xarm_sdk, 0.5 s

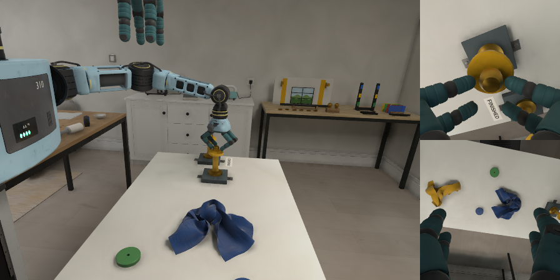R 396 -112 502, 0 0 -100, 0 100 0, 112, tips 19 -66 131, 19 66 131, -19 66 131, -19 -66 131. L 588 348 114, 0 -1 -100, -86 51 0, 31, tips 19 23 109, 19 -23 109, -19 -23 109, -19 23 109. Base. Camera 471 -587 475, 8 94 -32, 100 -8 3
right.set_servo_cartesian([396.0, -112.2, 501.8, -179.9, -0.1, 180.0])
right.set_gripper_position(850)
right.move_thumb(18.6, -65.8, 131.2)
right.move_index(18.6, 65.7, 131.2)
right.move_middle(-18.6, 65.7, 131.2)
right.move_ring(-18.6, -65.7, 131.2)
left.set_servo_cartesian([588.5, 348.3, 113.9, -179.8, -0.4, -120.9])
left.set_gripper_position(232)
left.move_thumb(18.6, 23.2, 108.8)
left.move_index(18.6, -23.5, 109.1)
left.move_middle(-18.6, -22.8, 108.7)
left.move_ring(-18.6, 22.6, 108.7)
base.move(0.0, 0.0, 0.0)

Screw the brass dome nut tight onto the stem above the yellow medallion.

right.set_servo_cartesian([395.7, -112.1, 501.9, -179.9, -0.1, 180.0])
left.set_servo_cartesian([589.4, 347.8, 113.6, -179.9, -0.2, -125.8])
left.set_gripper_position(153)
left.move_thumb(18.6, 19.6, 109.1)
left.move_index(18.6, -16.4, 109.0)
left.move_middle(-18.6, -15.8, 108.7)
left.move_ring(-18.6, 16.1, 108.7)
base.move(0.2, -0.1, 0.0)
